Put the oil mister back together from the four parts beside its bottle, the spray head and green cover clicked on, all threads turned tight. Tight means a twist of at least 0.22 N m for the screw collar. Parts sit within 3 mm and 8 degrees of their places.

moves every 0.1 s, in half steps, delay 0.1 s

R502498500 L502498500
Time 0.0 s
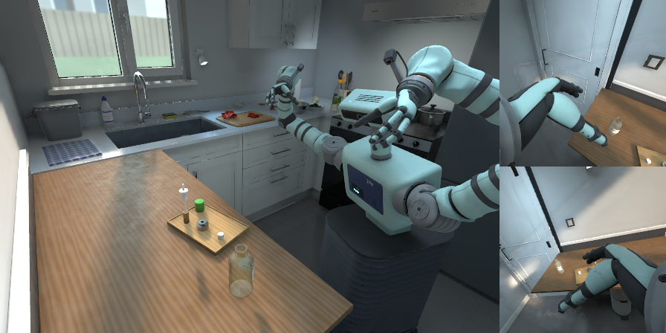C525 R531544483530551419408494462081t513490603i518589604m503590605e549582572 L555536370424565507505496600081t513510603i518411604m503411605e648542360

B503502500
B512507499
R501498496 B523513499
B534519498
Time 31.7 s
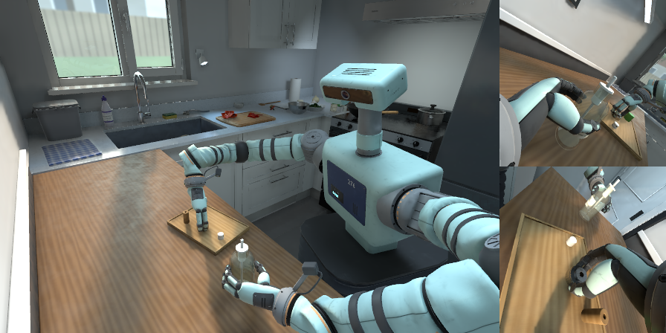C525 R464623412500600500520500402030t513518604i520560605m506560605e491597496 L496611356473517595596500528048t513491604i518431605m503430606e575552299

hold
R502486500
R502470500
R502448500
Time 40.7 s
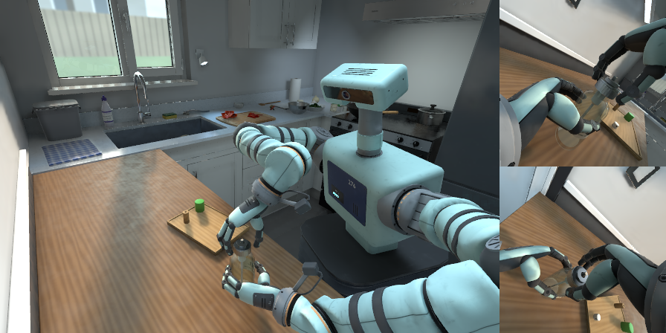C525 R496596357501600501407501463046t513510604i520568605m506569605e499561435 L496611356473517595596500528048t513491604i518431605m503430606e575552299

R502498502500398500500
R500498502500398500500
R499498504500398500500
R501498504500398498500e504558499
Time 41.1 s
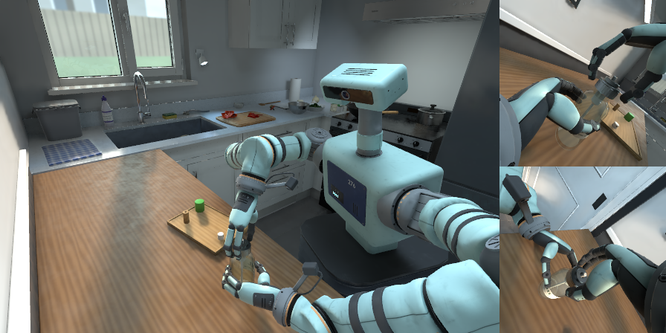C525 R496596357500600501459501409046t513510604i520568605m506569605e492579444 L496611356473517595596500528048t513491604i518431605m503430606e575552299

R502498502500396500500
R502500502498396500500
R500500502498398500500
R500498502500400500500
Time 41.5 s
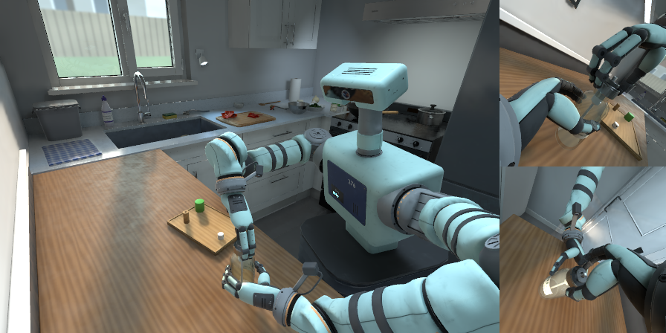C525 R496596357500600501536501407046t513510604i520568605m506569605e494587442 L496611356473517595596500528048t513491604i518431605m503430606e575552299

R502496502500414502500
R502496502498432502500t500503500i500498500m500498500
R502498502498462500500t500505500i500495500m500495500
R501496504500488500500t500505500
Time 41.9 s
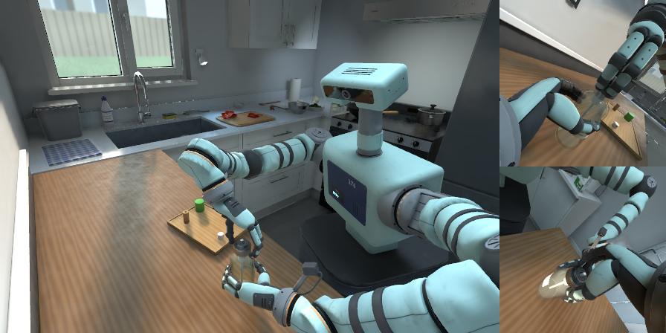C525 R496596357500600499582499443045t513511604i520567605m506568605e499581431 L496611356473517595596500528048t513491604i518431605m503430606e575552299

R501496504t500505500i500495500m500495500
Rt500504500i500495500m500495500
Rt500504500i500495500m500495500
Rt500499500i500495500m500495500
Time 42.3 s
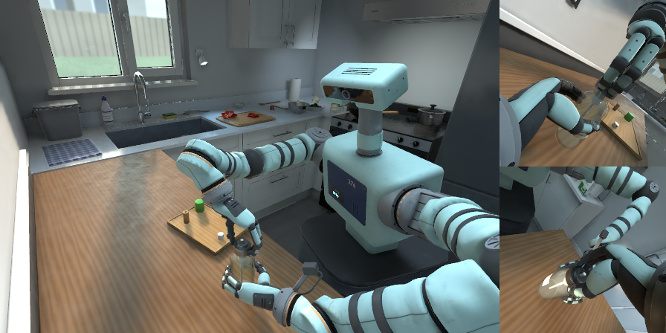C525 R496596357500600500583500445034t513515605i520561605m506562605e500580430 L496611356473517595596500528048t513491604i518431605m503430606e575552299

Rt500501500i499500500m500499500
Rt501509498i499497499m500497498
Rt501520495i499493498m499493497
Rt502525493i499488497m499489496
Re506508489
Rt502523493i499487497m500488496e511514486
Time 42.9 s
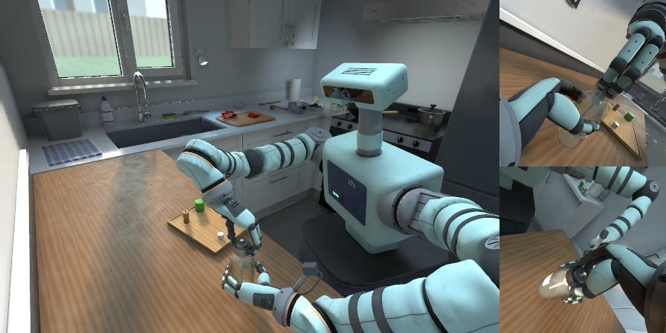C525 R496596357500600500583500444030t513518604i520560605m505560605e500580430 L496611356473517595596500528048t513491604i518431605m503430606e575552299

R502498502500504500500
R502498502500526502500
R501496504500552502500i498488497
R501496504500576500500e469528555
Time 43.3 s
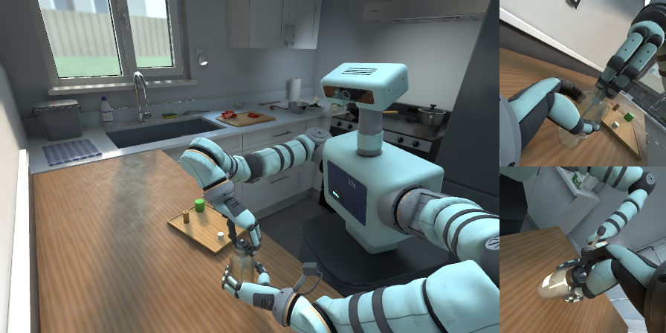C525 R496596357499600500574500433029t513518604i521559605m506560605e500584430 L496611356473517595596500528048t513491604i518431605m503430606e575552299

R502496502500594500500e463506568
R502498502500600500500
R502498502498602500500
R502498502498602500500
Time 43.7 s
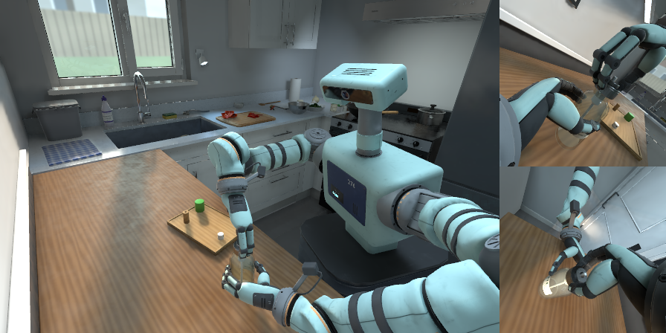C525 R496596357499600501513501401029t512518604i520559605m506560605e493586443 L496611356473517595596500528048t513491604i518431605m503430606e575552299

R502498502500602500500 Lt501465491m500514496
R502498502500602498500e504442489
R502498502498602500500
R502498502500602500500
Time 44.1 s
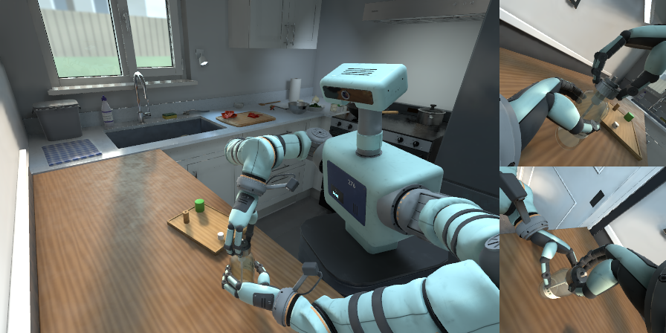C525 R496596357500600501439500421029t512518604i520559605m506560605e491576446 L496611356473517595596500528048t513491604i518431605m503430605e575552299

R502498502500602500500
R502498502500602500500
R502498502500600500500
R502496502500586500500e563452439
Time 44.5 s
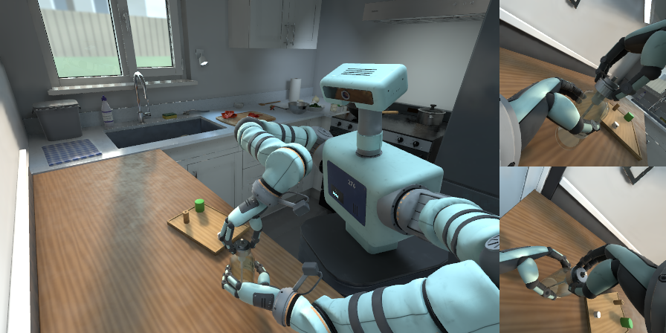C525 R496596357500600501401500486029t512518604i520559605m506560605e500557435 L496611356473517595596500528048t513491604i518431605m503430605e575552299

R502496502500566500500e544488453
R502496502498536502500
hold
R502496502500502500500
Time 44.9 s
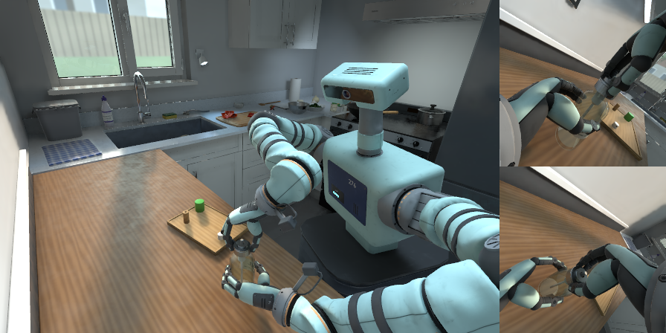C525 R496596357500600500403500526029t512518604i520559605m506560605e510550426 L496611356473517595596500528048t513491604i518431605m503430605e575552299

R502496502
hold
Rt503518496i499491498m499491498
Rt501506499i500497499m500497499
Rt500499500i500501500m500501500
Rt500499500i500501500
Rt500498500i500502500m500502500
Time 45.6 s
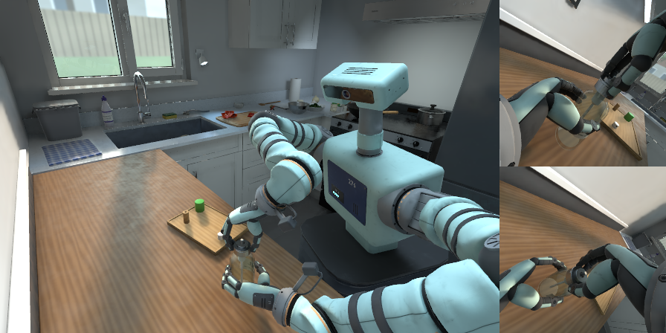C525 R496596357500600500404500526033t512516604i521561605m506562605e510550426 L496611356473517595596500528048t513491604i518431605m503430605e575552299

Rt500498500i500502500m500502500
Rt500495500i500506500m500506500
Rt501494500i499507500m500506500
Rt501496500
hold
R502498502500494500500i500501500
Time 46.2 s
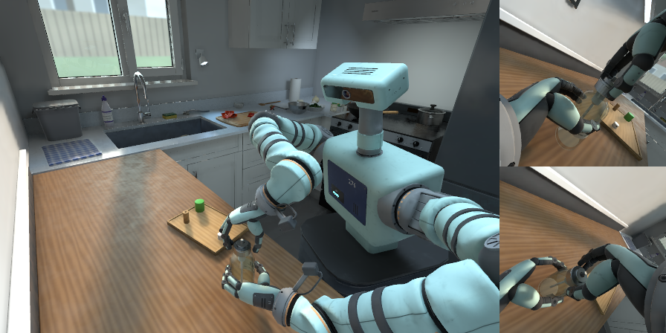C525 R496596357500600500404500526045t512510604i520568605m506568605e510550426 L496611356473517595596500528048t513491604i518431605m503430605e575552299

R502498502500474500500e482506519
R501498504500448500500
R501498504500424500500
R502498502500406498500
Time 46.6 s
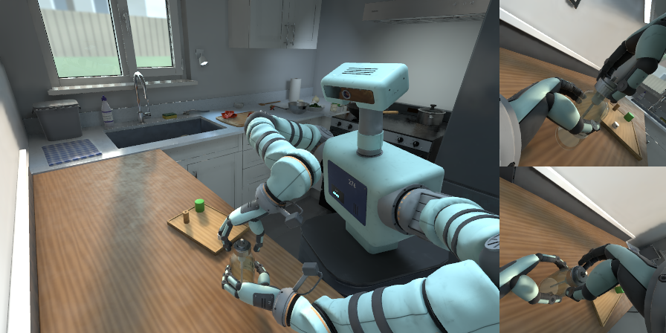C525 R496596357500600501400500506046t513510604i520569605m506569605e506552430 L496611356473517595596500528048t513491604i518431605m503430605e575552299

R502498502500400498500
R502498502498400500500
R501498504498398500500
R499498504500398500500
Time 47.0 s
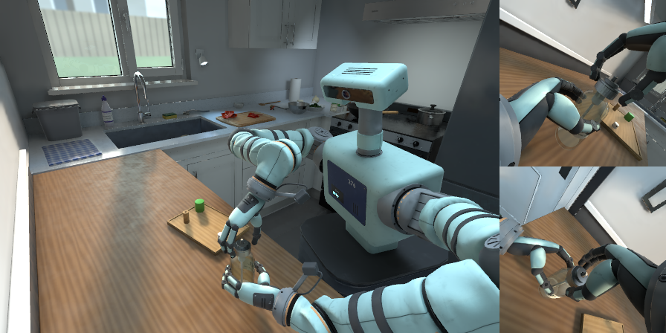C525 R496596357500600500423500437046t513510604i520569605m506569605e494569442 L496611356473517595596500528048t513491604i518431605m503430605e575552299

R500498502500398500500
R502498502500398500500
R502498502500398500500e510542481
R502498502500398500500
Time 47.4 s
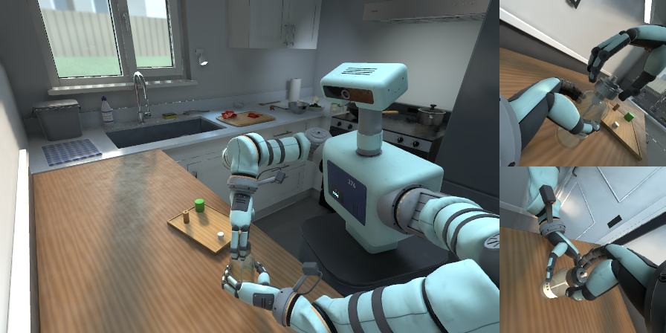C525 R496596357500600500490500401046t513510604i520569605m506569605e491583446 L496611356473517595596500528048t513491604i518431605m503430605e575552299

R502498502500398500500
R502498502500400500500
R502498502498416502500
R502496502498436502500
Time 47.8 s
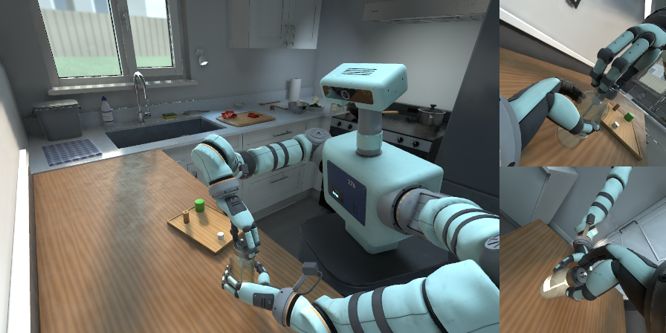C525 R496596357500600501562500422046t513510604i520569605m506569605e496584437 L496611356473517595596500528048t513491604i518431605m503430605e575552299

R501498504500464500500
hold
hold
R502496502500500502500t500503500i500497500m500497500
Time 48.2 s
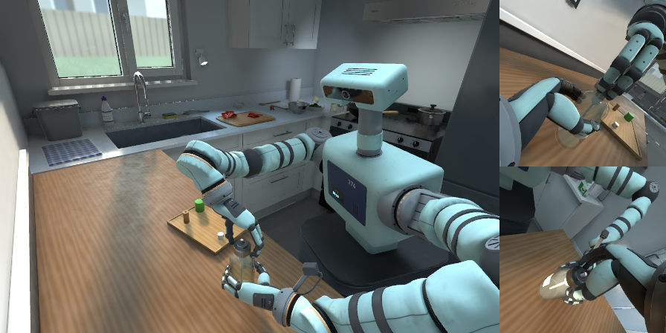C525 R496596357501600500583499445046t513510604i520569605m506569605e499580431 L496611356473517595596500528048t513491604i518431605m503430605e575552299

Rt500506500i500495500m500495500
Ri500495500
Ri500495500m500495500
Rt500504500i500495500m500495500
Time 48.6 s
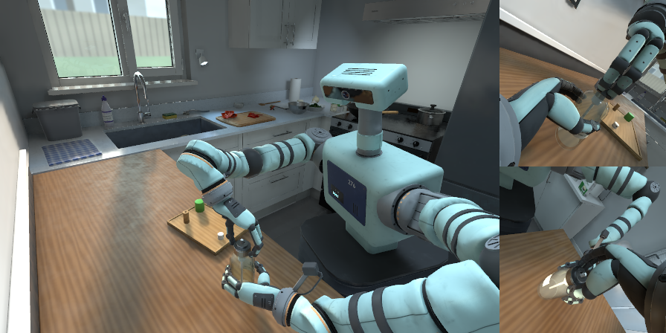C525 R496596357500600499583500445038t513514604i520565605m506565605e500579430 L496611356473517595596500528048t513491604i518431605m503430605e575552299

Rt500499500i500495500m500495500
Ri500495500m500495500
Rt500504500i500498500m500498500
Rt501514498i499495499m499495498
Rt502523494i499491497m499491496
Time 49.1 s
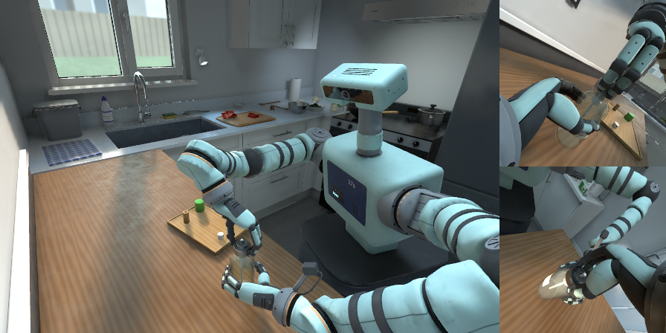C525 R496596357500600499583500445033t513514604i520560606m506560606e500579430 L496611356473517595596500528048t513491604i518431605m503430605e575552299

Rt502524493i499488496m499489495
Rt502524493i499487497m500487496e506508489
Rt502517496i499490498m500491497e511514486
R501496504500506500500t502516496
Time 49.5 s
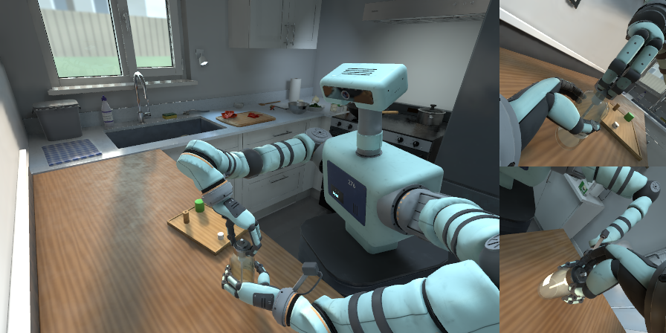C525 R496596357500600500583500445029t512518604i521559605m505559605e500580430 L496611356473517595596500528048t513491604i518431605m503430605e575552299

R501498504500528500500
R501498504500556500500t502517496
R501496504500580500500t502518496
R499496504500594500500t503521495i498489497m500490497e468516561
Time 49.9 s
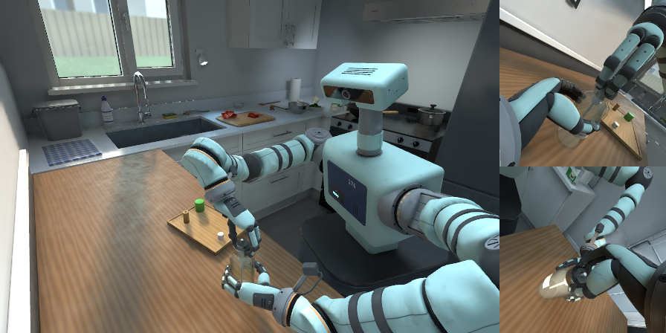C525 R496596357500600500569500428030t512517604i521559605m505559605e498585434 L496611356473517595596500528048t513491604i518431605m503430605e575552299

R502498502500600500500t503523494i498488497m500488496
R502498502500602500500t503524493i498487497
R502498502498602500500m499488496e487470524
R502498502498604500500t504524493
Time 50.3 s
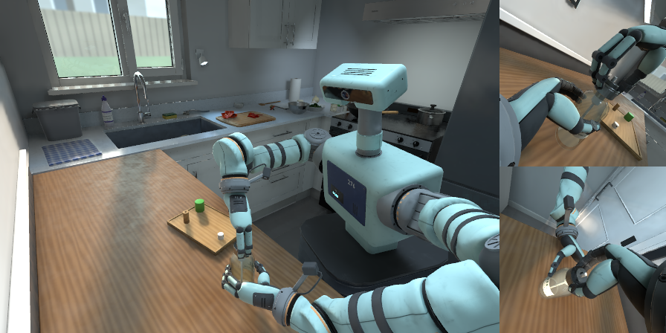C525 R496596357499600501502501400029t512517604i520559605m506559605e492585445 L496611356473517595596500528048t513491604i518431605m503430605e575552299

R502498502500604500500e504442489
R502498502500602500500
R502498502500602500500
R502498502502602500500
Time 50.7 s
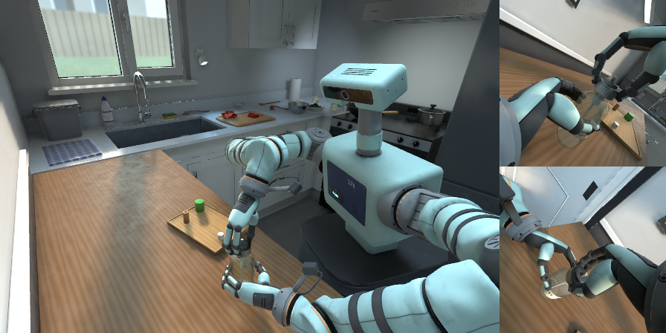C525 R496596357500600500431500428029t512517604i520559605m505559605e492573444 L496611356473517595596500528048t513491604i518431605m503430605e575552299

R502498502502604500500
R502498502502600502500
R502496502502584502500e558452440
R502496502500562502500t503517496i498491498m500491498
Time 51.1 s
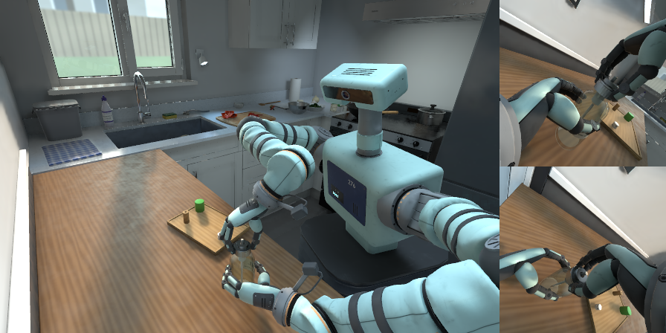C525 R496596357501600500400501497029t512517604i520559605m505559605e504553432 L496611356473517595596500528048t513491604i518431605m503430605e575552299

R501496504500534500500t501505499i500497499m500497499
R501496504500512500500t500499500i500501500m500501500
Rt500499500i500501500m500501500
Rt500499500i500502500m500502500
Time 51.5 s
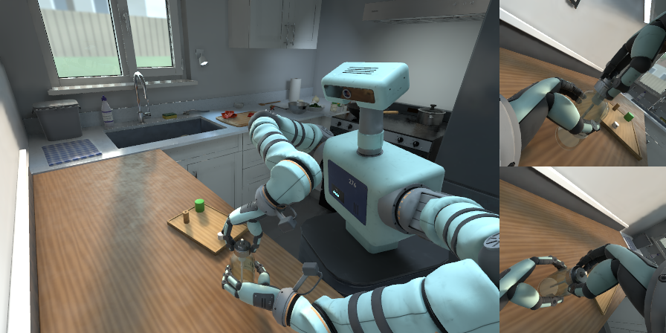C525 R496596357500600500404500526032t512516604i521560605m505560605e510550426 L496611356473517595596500528048t513491604i518431605m503431605e575552299

Rt500498500i500502500m500502500
Rt500494500i500507500m500506500
Rt500494500i500507500m500507500
Rt500496500m500505500
hold
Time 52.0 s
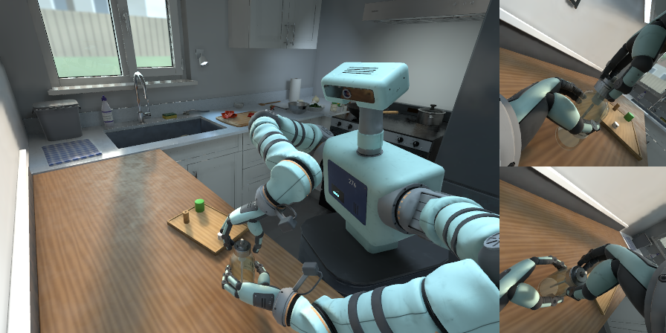C525 R496596357500600500404500526045t512510604i520568606m505567605e510549426 L496611356473517595596500528048t513491604i518431605m503431605e575552299

R502498502500494500500t501500500
R502498502500472500500e483506517
R502498502500446500500
R499498504500420500500
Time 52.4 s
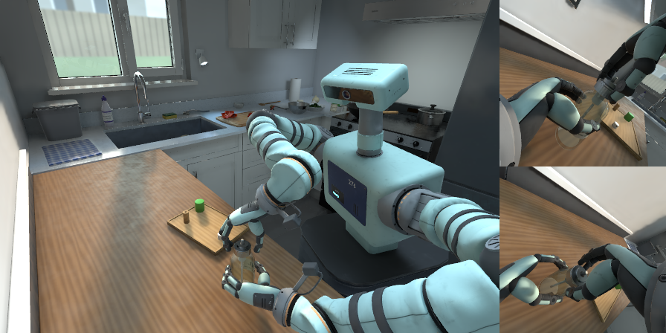C525 R496596357500600501401500511046t513510604i520569605m505568605e509550428 L497611356473517595596500528048t513491605i518431605m503430605e575552299

R499496504498404498500
R501496504500400498500
R502498502500400500500
R502498502498398500500
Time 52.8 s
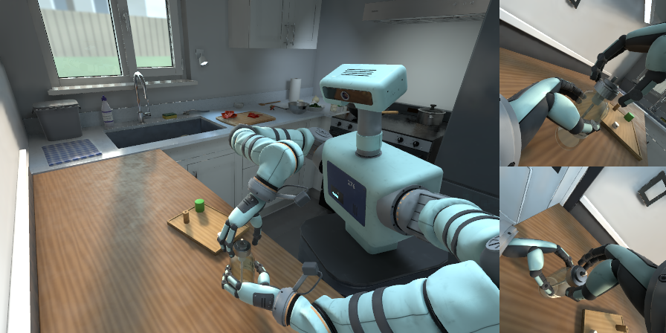C525 R496596358500600501418501443046t513510604i520569605m505568605e495563440 L496611356473517595596500528048t513491604i518431605m503431605e576552299

R500498502500398500500
R500500502500398500500
R502500502500398500500e505560497
R502498502500398500500
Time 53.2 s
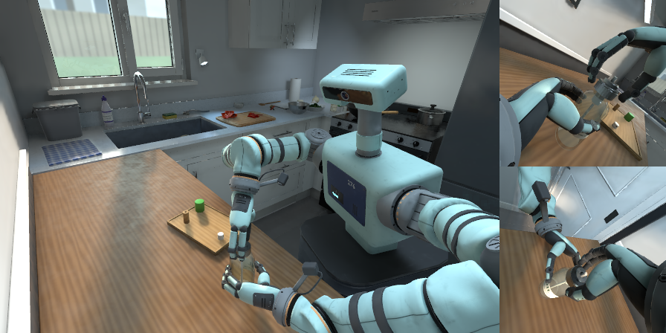C525 R496596358500600501482501402046t513510604i520569605m505568605e491580447 L496611356473517595596500528048t513491604i518431605m503431605e576552299

R502498502500398500500
R502500502500398500500
R500498502498402500500
R502496502498416500500
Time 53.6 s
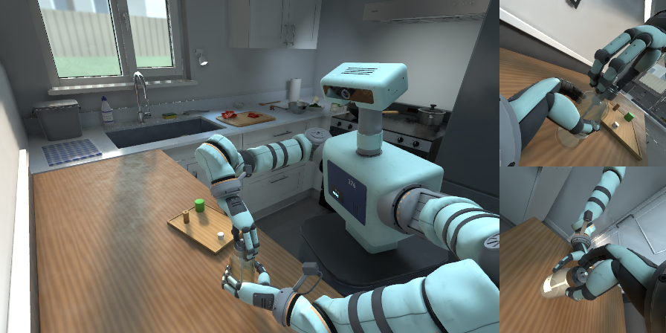C525 R496596358500600500556500417046t513510604i520569605m505568605e494585440 L496611356473517595596500528048t513491604i518431605m503431605e575552299

R504496503500438502500
R502496502500468502500
hold
R501498504
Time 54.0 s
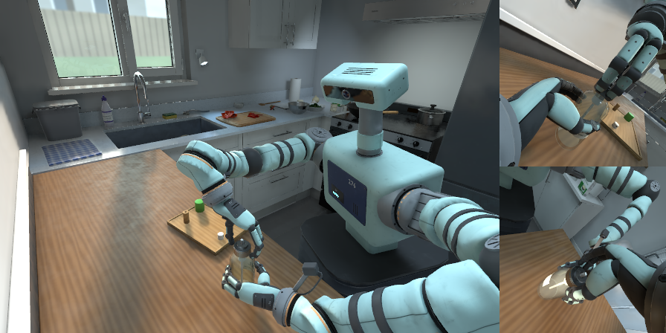C525 R496596357500600500583500445046t513510604i520569605m505568605e499579431 L496611356473517595596500528048t513491604i518431605m503431605e575552299

R501498504500500500500t500504500i500497500m500496500
Rt500505500i500495500m500495500
Rt500505500m500495500
Rt500505500i500495500m500495500
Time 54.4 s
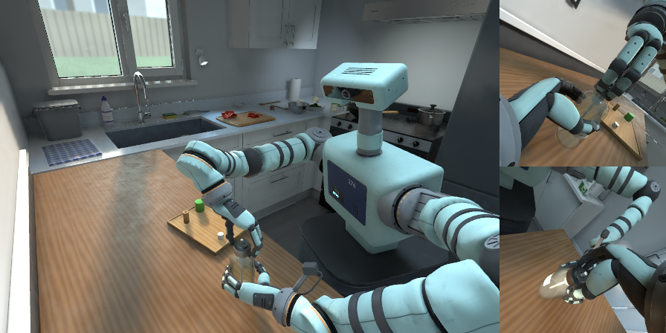C525 R496596357500600500583500445040t513513604i520566606m505565605e499579431 L496611356473517595596500528048t513491604i518431605m503431605e575552299

Rt500504500i500494500m500495500
Rt500504500i500494500m500495500
Rt500499500i500494500m500500499
Rt500505499i499497499m500497499
Rt501515497i499493498m500492497
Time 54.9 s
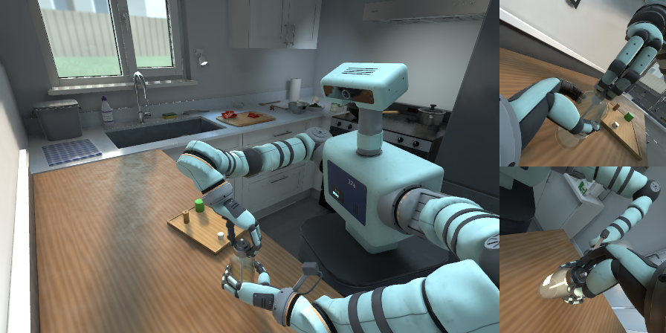C525 R496596357500600500583500445033t513515605i521560606m505561605e499579431 L496611356473517595596500528048t513491604i518431605m503430605e575552299

Rt502522494i498491497m500489496
Rt501517496i499492498m500492497e503504493
Rt501517496i499491498m500491497e506510489
Rt501517496e509512485
R502496502500508500500t501518496i498490498m500490498
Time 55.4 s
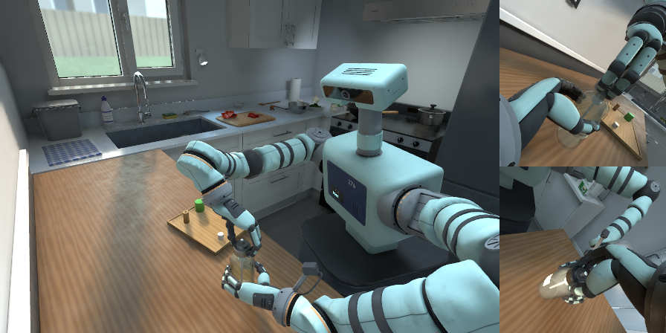C525 R496596357500600500583500445030t513518604i521560605m505560605e500580430 L496611356473517595596500528048t513491604i518431605m503431605e575552299

R502496502500532502500m500490497
R501496504500558502500t501519495
R501496504500580500500t502520495m499489497 Lt500465491m501514496
R501496504500596500500t502523493i498488497m499488496e468512561
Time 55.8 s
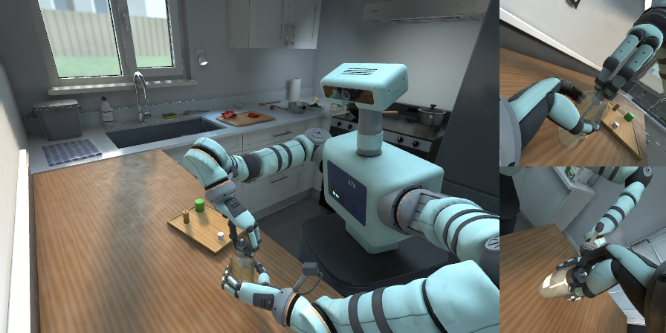C525 R496596357499600500568500427029t513518604i520559605m506560605e497586434 L496611356473517595596500528048t513491604i518431605m503430605e575552299

R502498502500602500500t503524493
R502498502500602500500
R502496502500602500500
R502496502498602500500e497454506
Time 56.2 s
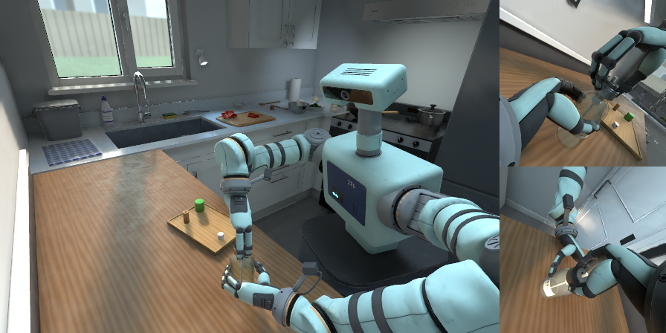C525 R496596357499600501499501400029t512518604i520559605m505560605e492585445 L496611356473517595596500528048t513491604i518431605m504430605e575552299

R502498502498602500500
R502498502500602500500
R502498502500602500500
R502498502500602500500
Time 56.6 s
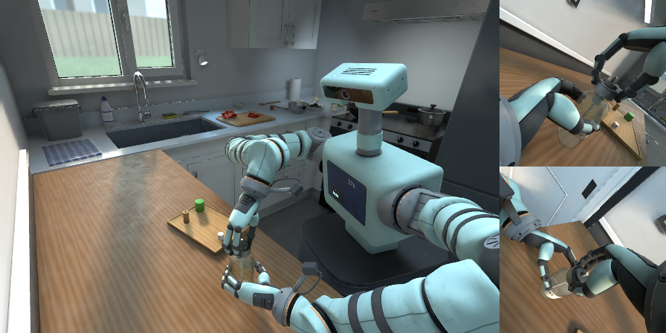C525 R496597357499600501429500429029t513518604i520559605m505560605e493571443 L496611356473517595596500528048t513491604i518431605m504430605e575552299

R502498502500602500500
R502496502500598500500
R502496502498582500500e560454442
R501496504498560500500e541484457
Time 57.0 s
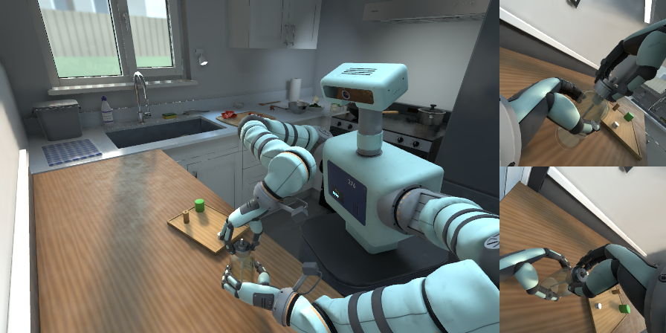C525 R496597357500600501400500499029t513518604i520559605m505560605e505552431 L496611356473517595596500528048t513491604i518431605m504430605e575552299

R501496504500530500500
R502496502500508500500
hold
hold
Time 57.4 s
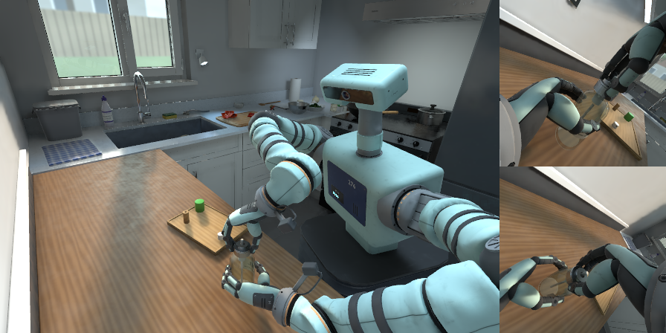C525 R496597357500600501404500526029t513518604i520559605m505560605e510550426 L496611356473517595596500528048t513491604i518431605m504431605e575552299

Rt501516496i499492498m500492497
Rt500504500i500498500m500498500
Rt500499500i500501500m500501500
Rt500499500i500502500m500501500
Rt500499500i500502500m500502500
Rt500498500i500502500m500502500
Rt500493500i499506500m500507500
Ri499506500
Rt500496500
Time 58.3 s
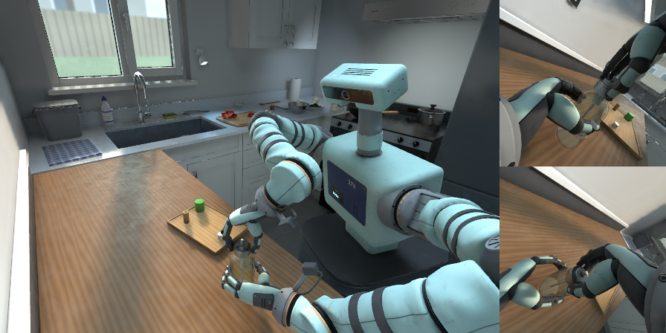C525 R496597357500600500403500526037t513514605i521564606m505564606e510550426 L496611356473517595596500528048t513491604i518431605m504431605e575552299

hold
R502498502500492500500
R502498502500470500500e480506521
R501498504500444500500
